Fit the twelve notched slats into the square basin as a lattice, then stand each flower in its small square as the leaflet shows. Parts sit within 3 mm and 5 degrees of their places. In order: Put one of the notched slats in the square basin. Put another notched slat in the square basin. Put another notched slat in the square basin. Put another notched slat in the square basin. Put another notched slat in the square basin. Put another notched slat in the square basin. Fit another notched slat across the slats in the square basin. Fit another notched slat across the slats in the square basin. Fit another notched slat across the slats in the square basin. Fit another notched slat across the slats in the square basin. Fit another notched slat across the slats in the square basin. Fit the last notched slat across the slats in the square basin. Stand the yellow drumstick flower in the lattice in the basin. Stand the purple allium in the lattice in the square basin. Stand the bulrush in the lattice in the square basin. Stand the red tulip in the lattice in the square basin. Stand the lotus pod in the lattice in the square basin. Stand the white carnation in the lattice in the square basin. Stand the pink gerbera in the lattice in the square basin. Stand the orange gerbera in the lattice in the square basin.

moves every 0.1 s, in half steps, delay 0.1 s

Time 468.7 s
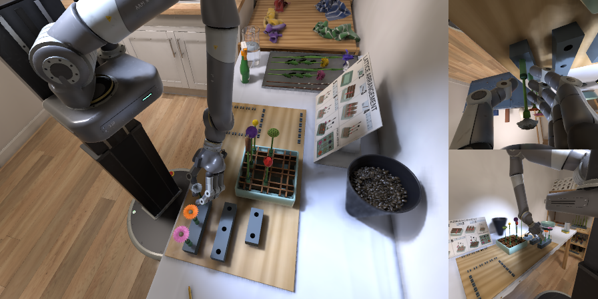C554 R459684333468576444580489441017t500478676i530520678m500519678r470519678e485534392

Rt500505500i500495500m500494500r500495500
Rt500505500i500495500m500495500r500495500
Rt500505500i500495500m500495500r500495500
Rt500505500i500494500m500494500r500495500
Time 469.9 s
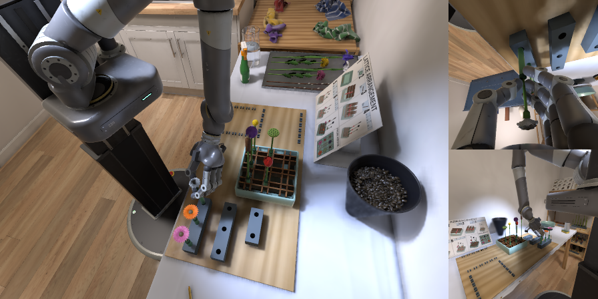C554 R459673333468576444580489441001t500487676i530508678m500512679r470508678e481524389

R500482500
hold
hold
R500500500
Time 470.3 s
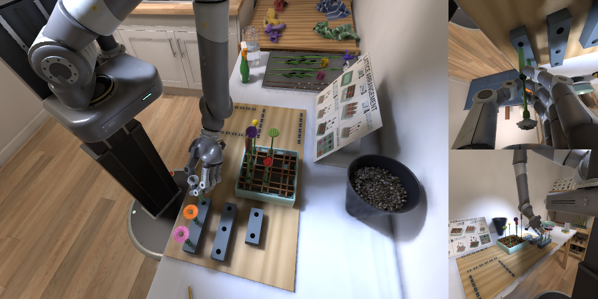C554 R459670333468576444580489441001t500487676i530507678m500512679r470507677e479519388

hold
hold
R498484496500508500500
R495466492500516500500
R491444488500526500500
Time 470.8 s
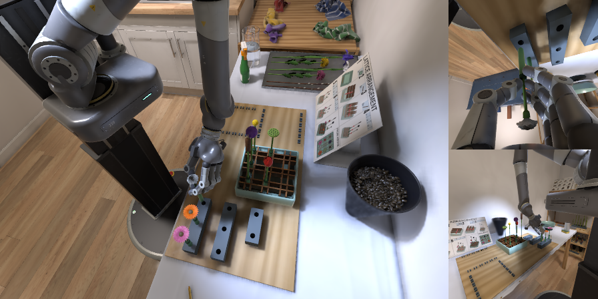C554 R459667333466576445577489437001t500487676i530507678m500512679r470507677e478518387

R489424484499536502500
R488410481501544503500
R486402480501548503500
R486400480501550503500
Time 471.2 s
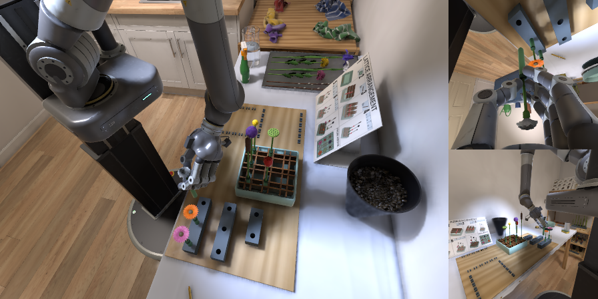C554 R456650330452576457557489418001t500487676i530507678m500512679r470507677e469504373

R488402481499550502500
R495406481499550502500
R501412482501552503500
R510422483501552503500
